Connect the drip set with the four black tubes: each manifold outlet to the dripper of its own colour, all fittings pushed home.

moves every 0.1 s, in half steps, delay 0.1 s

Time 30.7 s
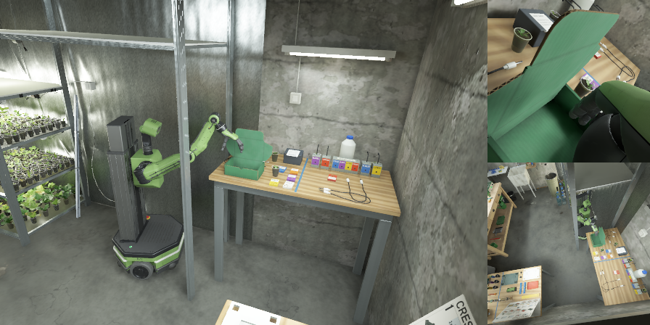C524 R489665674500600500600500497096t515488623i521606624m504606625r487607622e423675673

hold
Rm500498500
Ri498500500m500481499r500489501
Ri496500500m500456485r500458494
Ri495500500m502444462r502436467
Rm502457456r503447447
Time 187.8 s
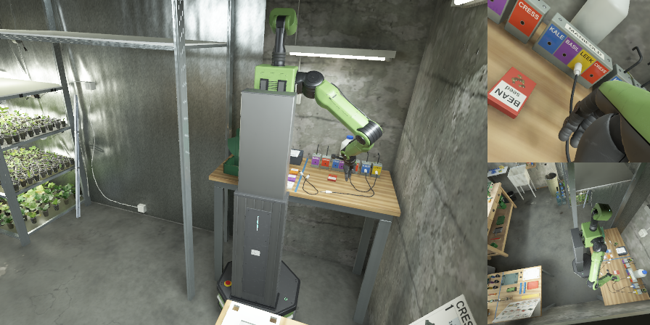C524 R659687635510599495544500590026t516526625i524567626m506568625r490540566e640595557

R442506453499462510500
R437504448499464510500
R430506442502466512500
R426506439506468513500
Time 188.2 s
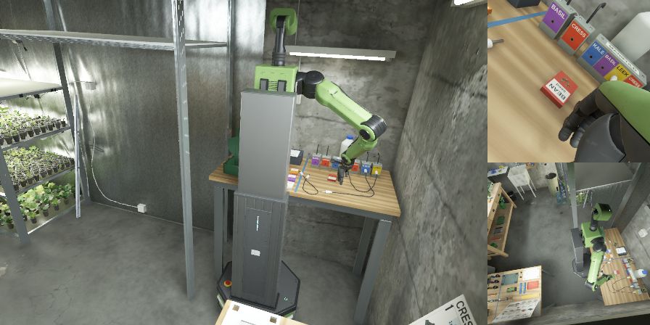C524 R646689625505600496519503598026t516526625i524567626m506568625r490540566e641588552

R430506440506474513500
R439504449505484509500
R464502470503492506500
R487500490
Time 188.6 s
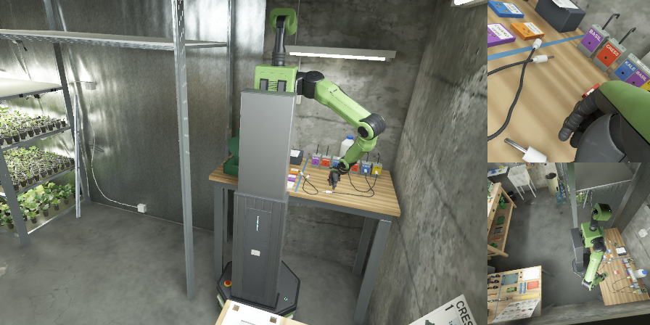C524 R632690614497600501503499600026t516526625i524567626m506568625r490540566e637584546

hold
hold
R500500500500500500500
R498502500500502500500
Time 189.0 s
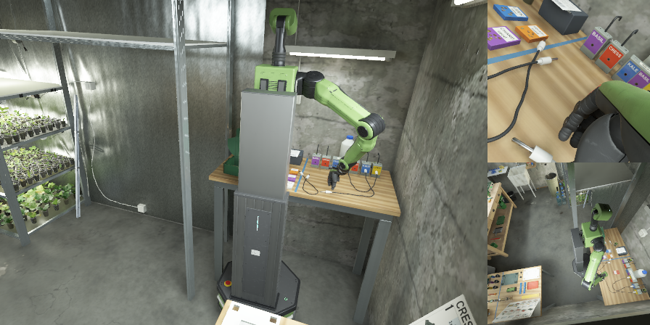C524 R632690614497600501502499600026t516526625i524567626m506568625r490540566e636584545

R492520501504516499500
R488540503504528499500
R488546502504530499500
R492538501500524500500
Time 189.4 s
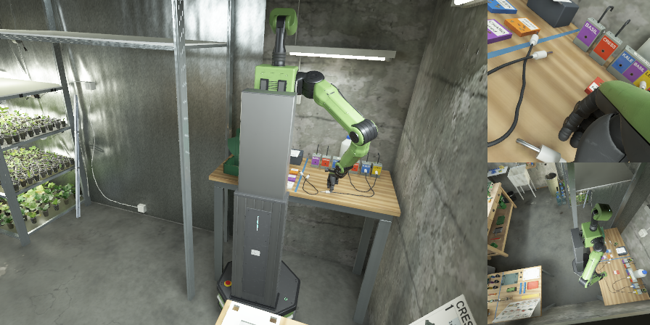C524 R630696614497600503515497599026t516526625i524567626m506568625r490540566e628590543

R498522500500514500500
R500508502
Rt500501500
hold
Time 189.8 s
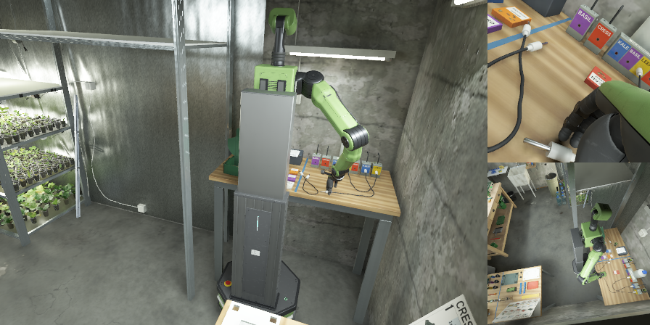C524 R629699614497600503523497597027t515526625i524567626m506568625r490540566e621596542

Rt500505500i500495500m500497501
Rt500506500i500494500m500496501
R502502500502498500500i500494500m500495500
Rt500507500i500494500m500494500
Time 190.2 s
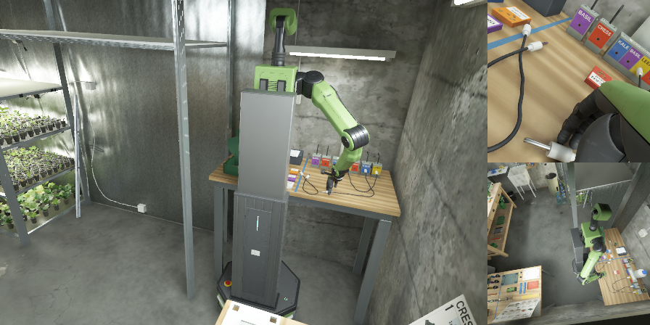C524 R629699614497600503523498597022t515527625i524562626m506565626r490540566e621596542

R504504501t500507500i500494500m500494500
Rt500507499i500494500m500495500
Rt500510499i500493500m500494500
Rt500505498i500499499m500494499
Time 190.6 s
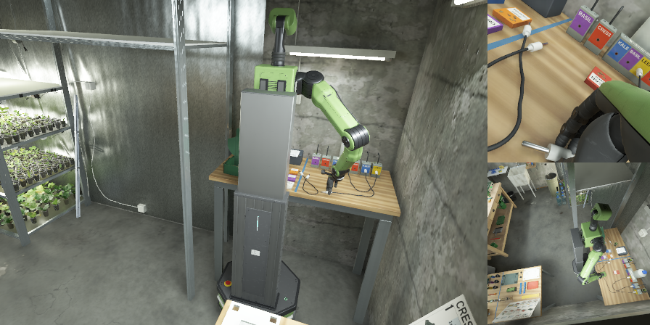C524 R630699614497600504522497597013t515530626i524557626m506559626r490540566e621595542

Rt500511497i499495498m500497498
Rt501522493i498491496m499494496r500501498
Rt503532487i497486494m499490494r500500497
Rt503534486i496485494m499488494
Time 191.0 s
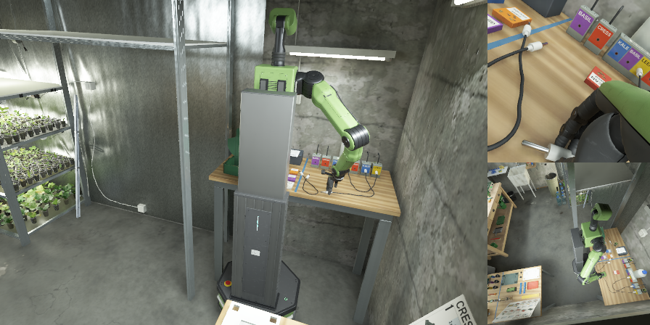C524 R630699614497600504522497597010t515531625i524556626m506557625r490541565e621595542

R502500502500498498500t503532487r500500497
R502478504498488498500i496484493r500500497
R501454504498476498500
R500444502494466499500t502523492i498486495m499491496r500500497
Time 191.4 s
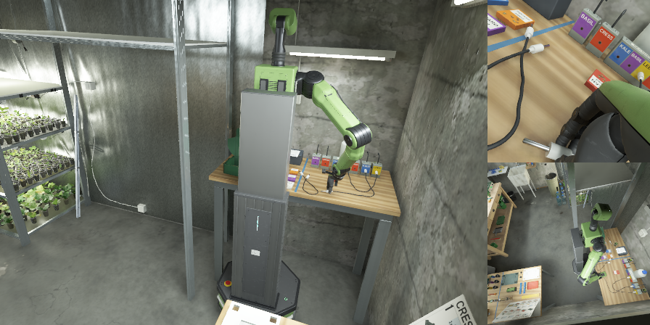C524 R630696614497600502517498599009t515533625i524556626m506557625r490540561e623594542

R498448502492466497500i497487495
R497460504485476494500t502523492r500501497
R497470508483490490500
R505478522489504491500
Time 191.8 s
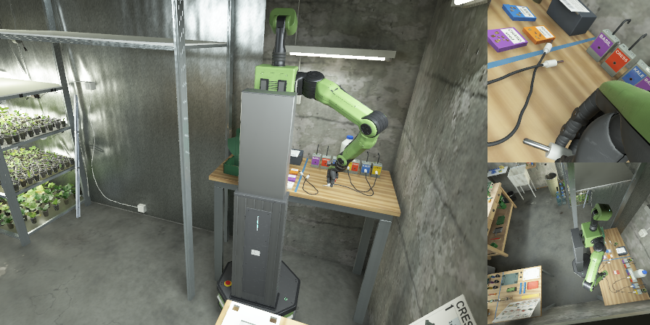C524 R630687614501600494497506600009t515533625i523556626m505557625r490541558e639581546

R512486533496514497500r500501498
R517494538502526500500
R517500538502534500500
R515502536502538500500
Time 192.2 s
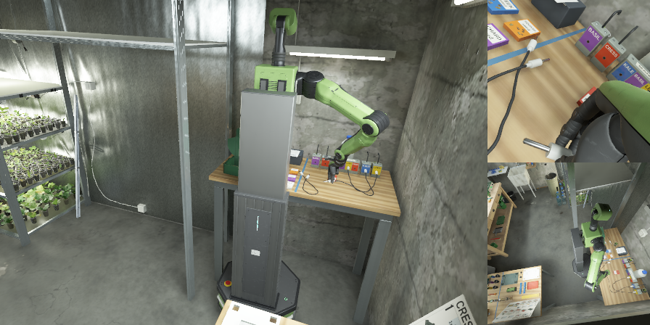C524 R633684621502600491510509599009t515533625i523557626m505557625r490542556e641582549

R515502536504538501500
R515504536504538501500
R515504536504538501500
R515504536504536501500
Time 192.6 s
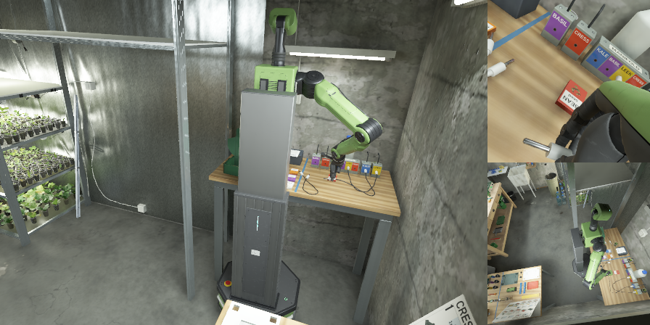C524 R636685628499600493537507593009t515533625i523557626m505557625r490542556e636590549

R515504536504536503500
R515504536504538503500
R517502538504538503500
R517502538502536504500
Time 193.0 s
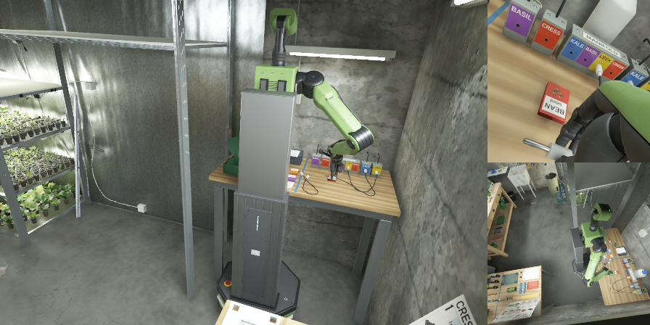C524 R639685635495600497560506580009t515533625i523556626m505557625r490542556e630600551

R517504536502536504500
R517504536503538506500
R517502538503538506500
R517502538503536506500
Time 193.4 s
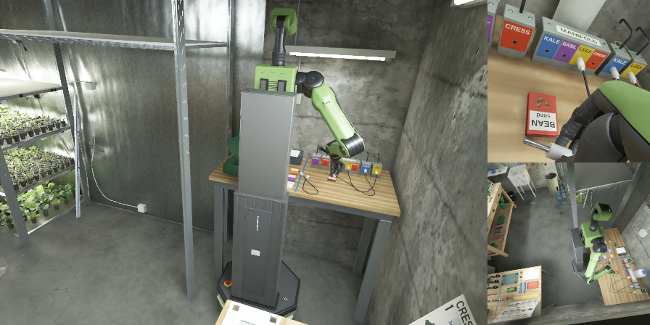C524 R642686643491600501579507561009t515533625i523556626m505557625r490542556e625609556

R517502536501536506500
R519502536499538506500
R519502536499538506500
R517502536499536506500
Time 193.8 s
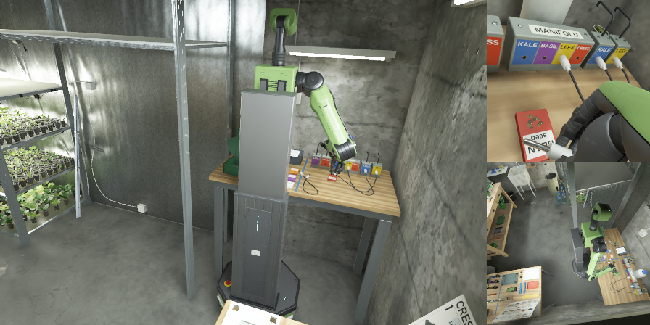C524 R645687651487599504592510538009t515533625i523556626m505557625r490542556e621618565

R517502536499536506500
R517502536497536506500
R517502536497536506500
R517502536495536507500
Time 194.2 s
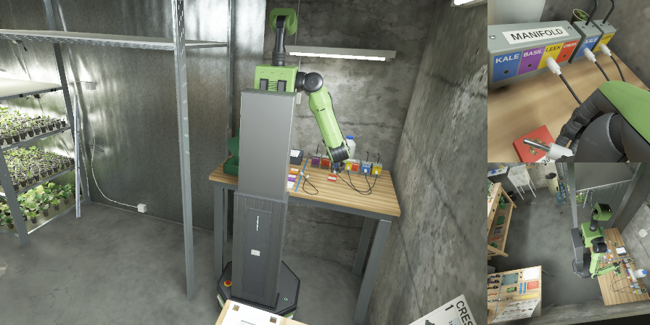C524 R648687658483598507598516513009t515533625i523556626m505557625r490542556e618626577

R517502536495538507500
R517502536495538509500
R517502536495536507500
R517504536495536507500
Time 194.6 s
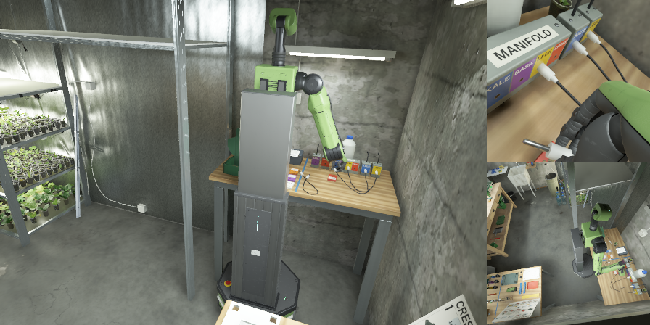C524 R651688666479597508597522486009t515533625i523556626m505557625r490542556e618630591

R517506536495536507500
R514512532495536507500
R511516527495534507500
R506512513497522504500t501522492i498486494m500492496r500501500
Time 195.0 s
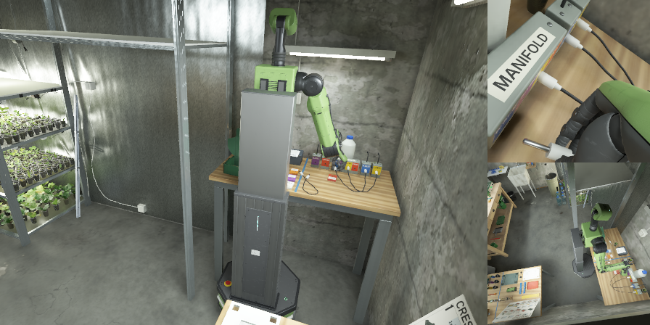C524 R654690673476597511588526461009t515533625i523556626m505557625r490542556e618631605

hold
R500500498
Rt503524492i497488496m500490496
hold
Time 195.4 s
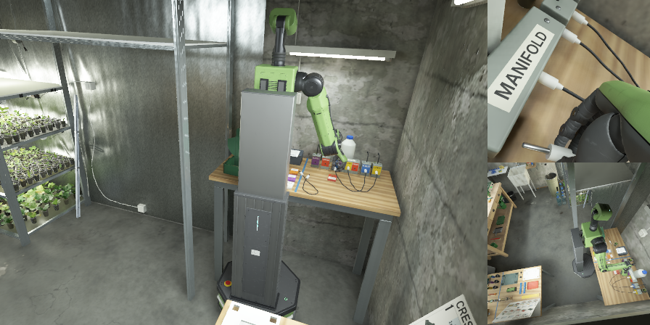C524 R655691674476596511585527455009t513532625i525555626m506557625r490543556e618631610

R500500502500502500500t504525491i497488495m499489495
R503500506498506500500
R503500510496512502500
R504500514496516502500t504526490i496487495m500488494
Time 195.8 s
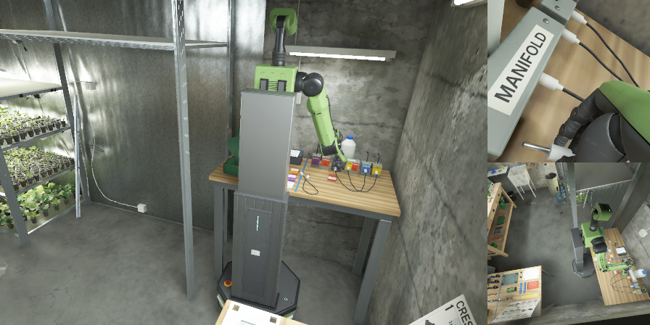C524 R655691675476596511584527453009t514533625i525556626m505558626r490543556e618631611

R504502514496516502500t504527490
R506500515496510502500i496486495
R506500515498504502500t504528489
R506500515
